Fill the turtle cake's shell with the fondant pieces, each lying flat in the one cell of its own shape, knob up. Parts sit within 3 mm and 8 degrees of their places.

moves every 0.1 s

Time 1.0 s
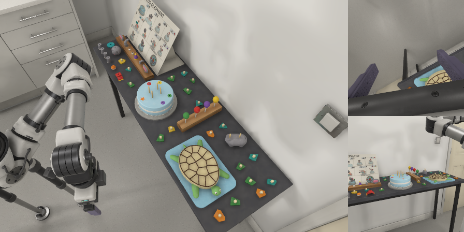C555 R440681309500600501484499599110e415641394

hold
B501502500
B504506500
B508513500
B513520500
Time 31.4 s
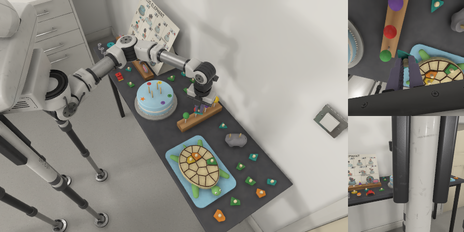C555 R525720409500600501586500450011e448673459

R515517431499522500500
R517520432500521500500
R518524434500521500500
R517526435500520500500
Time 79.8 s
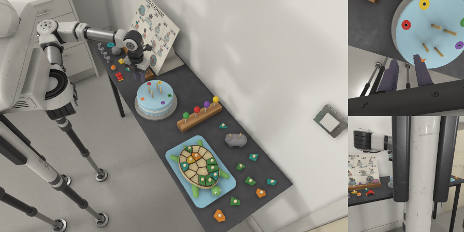C555 R452724464501600500590499456029e364665474

R469523561501505501500
R470527560501504501500
R472530560501503500500
R474533559500503500500
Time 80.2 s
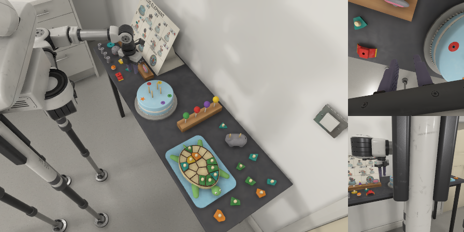C555 R440735488500600500587500451029e353672470

R476533557501503500500
R478533553501503500500
R480531548501503500500
R483528541
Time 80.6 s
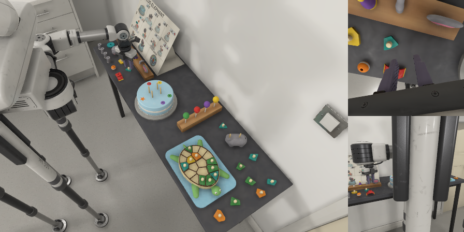C555 R431748508500600499585500447029e351679469

R489520530501502500500
R494513519
R498506510
hold
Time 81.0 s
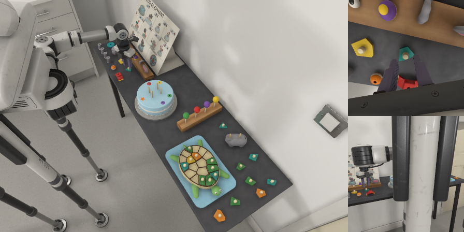C555 R428752516500600500584500446029e352682469

hold
hold
R500509501
R500517502500500500492
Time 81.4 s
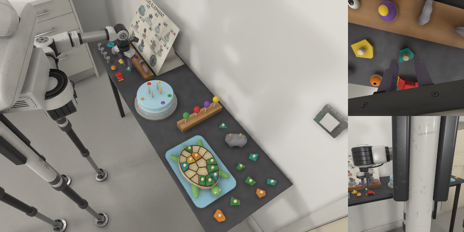C555 R428755516500600500584500446029e352682469

R501518501
R501511500
R500505500
hold
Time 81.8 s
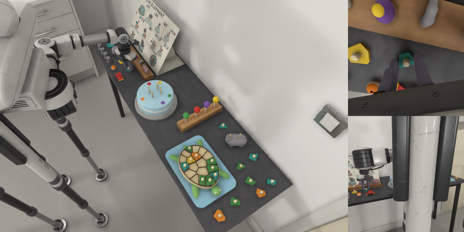C555 R428759516500600500584500446026e353685469

hold
R500500500500500500479
hold
hold
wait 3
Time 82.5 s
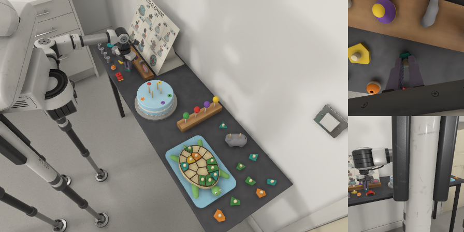C555 R428759516500600500584500446011e353685469

R500495500
R501488499e499498500
R506476492500502500500
R512467482500504500500
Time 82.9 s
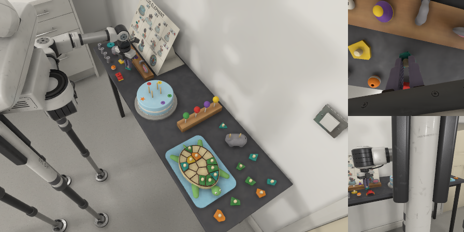C555 R430752514500600500583500445011e352683469

R518460470500506500500
R521459461500508500500
R524460453499510500500
R526461447499511500500
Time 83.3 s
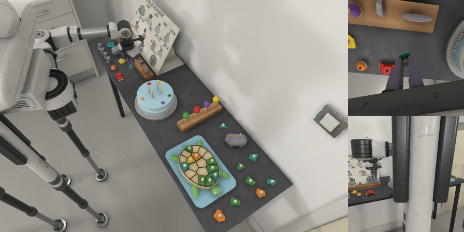C555 R438736498500600501576500435011e353674470

R528464443499513500500
R528467441500514500500
R529472440499515500500e522488508
R530476439499516500500e529491510
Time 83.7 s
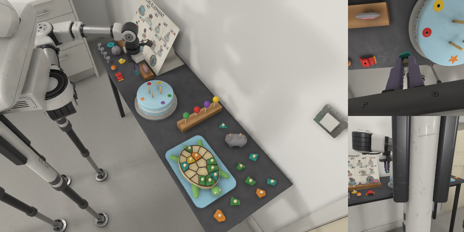C555 R450723474500600501562501422011e359667472

R531482437499517500500
R532487436499517500500
R533493435499518500500
R533498436500518500500
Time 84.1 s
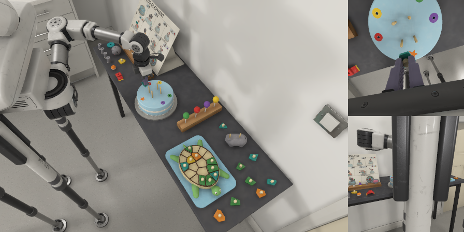C555 R463719449500600500541500409011e375663476

R533504436500518500500
R534508436499518500500
R534512437499518500500
R533515438499517499500e569507492
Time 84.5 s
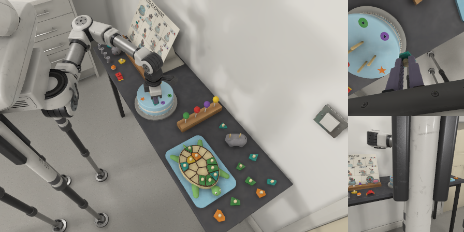C555 R477722423499600501517501401011e401662477

R533518438499516499500e572510485
R533520438500516499500e571510480
R533521439500515500500e570510474
R533523440500514500500e566515470
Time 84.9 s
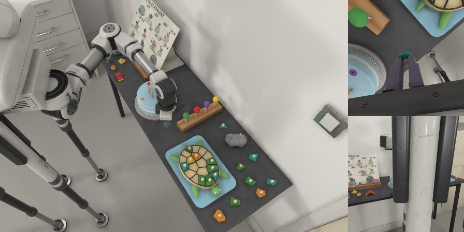C555 R490730398499600501495501400011e430666469

R533525441499513500500e561516466
R532526443499512499500e556515461
R529526448500510499500e548514461
R525525455500508499500e539515464
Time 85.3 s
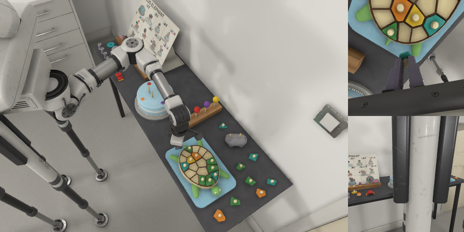C555 R503741376499600501479501402011e454672454

R518521468500505499500
R512515480499503499500
R506509491
hold
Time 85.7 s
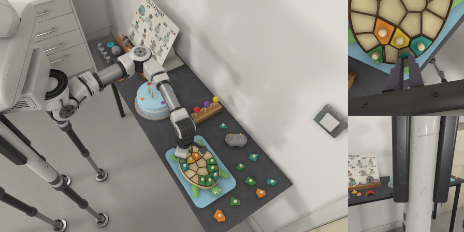C555 R507746368500600500476500403011e462676446

R501500500500500500500
hold
hold
R500505501
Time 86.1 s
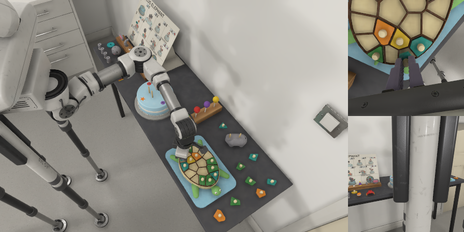C555 R507746368500600500475500403011e462676445

R500510501
R500512501
R500509500500500500510
R500505500500500500509
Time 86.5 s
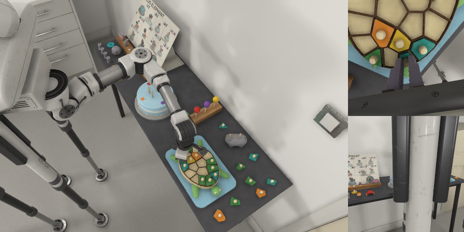C555 R507750369500600500475500403011e462678445

R500502500
hold
hold
hold
hold
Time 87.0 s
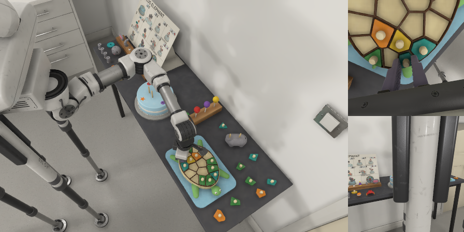C555 R507750369500600500475500403020e462678445

hold
R500492500
R499484502
R493477513
R485474526500500500509
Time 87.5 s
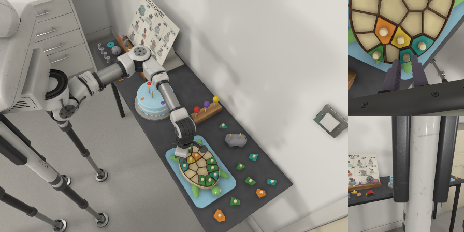C555 R506745370500600500475500403020e460675447

R478473540
R473473548
R469475555e446488542
R467476558
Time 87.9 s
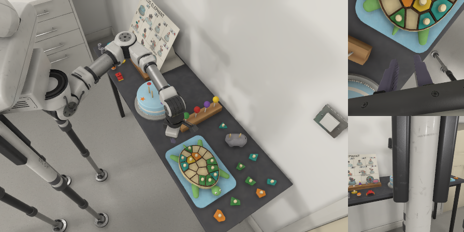C555 R496734389500600500475500403029e444669462

R466479560
R466481561
R465483562
R465484563500501500500
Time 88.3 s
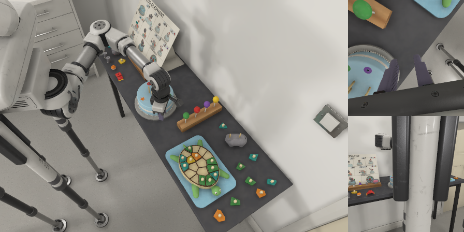C555 R482726413500600500476500403029e416665475

R465487563e425500512
R465490563e427502506
R465493563e432505500
R465496564e436505495
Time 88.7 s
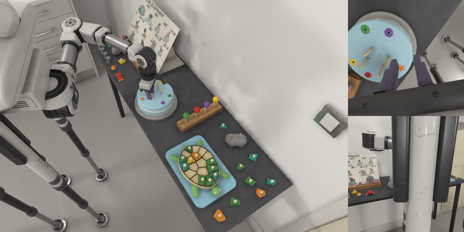C555 R467722438501600499475499403029e386666478

R465501564501501500500e439509492
R466506563
R466511563
R466516562501501501500
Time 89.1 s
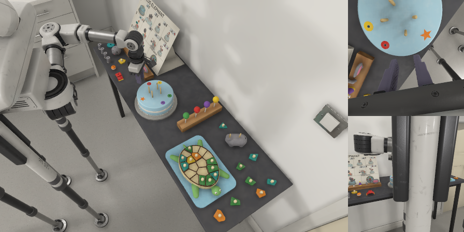C555 R453724464501600500474500404029e363670474

R467518562
R468521562
R469523561500501500500
R469525561
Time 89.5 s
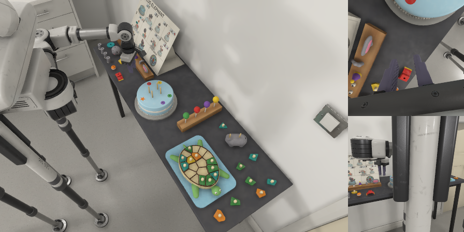C555 R439732488500600499472499404029e352674469

R469526560501501500500
R469527560501501500500
R470527559e499516499
R471527558501501500500
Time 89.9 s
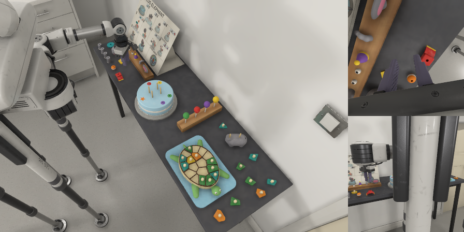C555 R426742512500600499471499404029e349679468

R474525553
R478521546
R485516534
R491511522
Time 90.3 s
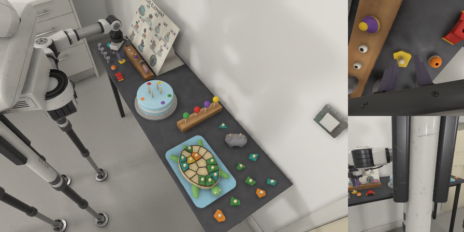C555 R416751531500600499470499405029e352684469

R496505511
hold
R501500501
hold
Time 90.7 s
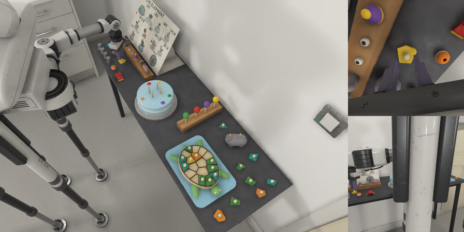C555 R415752534500600500470500405029e353684469

hold
hold
R500509499
R500517499500500500492
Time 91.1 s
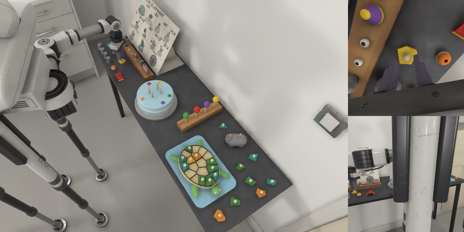C555 R415755533500600500470500405029e353685469

R500518499
R501512500
hold
R500502500
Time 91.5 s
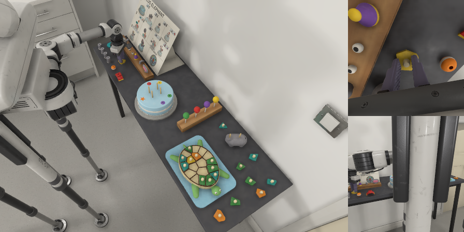C555 R416759533500600500470500405021e354688469

hold
R500500500500500500479
hold
hold
hold
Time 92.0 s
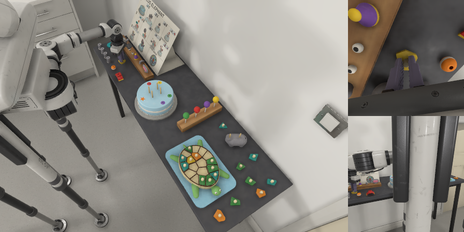C555 R416759533500600500470500405011e354688469

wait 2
R500495500
R501488497
R507479487500499500500
R515473474500497500500
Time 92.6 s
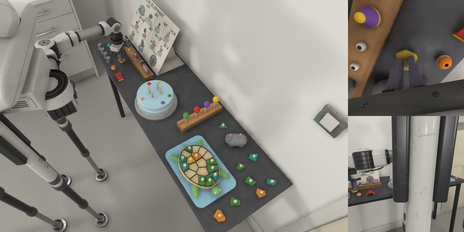C555 R416754532500600500471500404011e353685469

R524469462500496500500
R528466453500494500500e494486498
R531466448499493500500e497488499
R533466445499492500500
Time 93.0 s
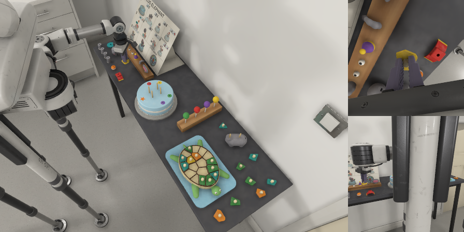C555 R427741514500600501478501402011e350679468

R534468444499491500500
R535469442499490500500
R535471442499490500500
R536473441499489500500
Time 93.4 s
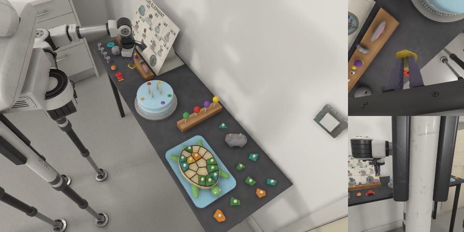C555 R441729492500600501491501400011e354673470

R537476441499489500500
R537479440499488500500
R538484439499488500500
R539488439499488500500
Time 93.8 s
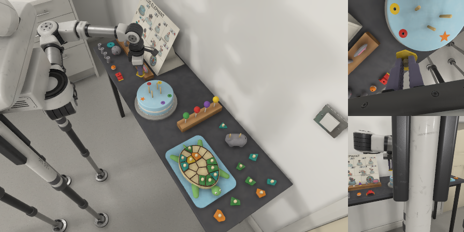C555 R456720468500600501508501400011e366666474

R540493439499488500500e552491510
R539497439499488500500e557493507
R539502439499487500500e561495504
R540505439500487500500
